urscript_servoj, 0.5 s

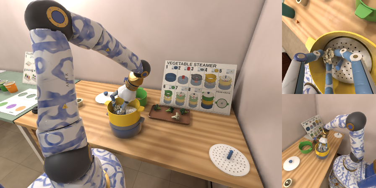R joints -37 19 -58 121 48 72 41, 408 45 131, -2 52 -85, 3 -85 -52, 34, tips 0 -24 146, 22 12 146, -22 13 146. Torso joints 437. Base. Camera -88 -261 540, 81 29 -51, 32 -95 -3
servoj([-0.6381, 0.3368, -1.0061, 2.1191, 0.8296, 1.2533, 0.7175])
rq_move(195)
set_thumb([0.000, -0.024, 0.146])
set_index([0.022, 0.012, 0.146])
set_middle([-0.022, 0.013, 0.146])
set_torso([0.437])
set_base([0.000, 0.000, 0.0000])

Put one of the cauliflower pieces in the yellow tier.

servoj([-0.6361, 0.3395, -1.0033, 2.1236, 0.8329, 1.2470, 0.7128])
rq_move(221)
set_thumb([0.000, -0.022, 0.145])
set_index([0.019, 0.011, 0.145])
set_middle([-0.019, 0.011, 0.145])
set_base([0.000, 0.000, 0.0002])
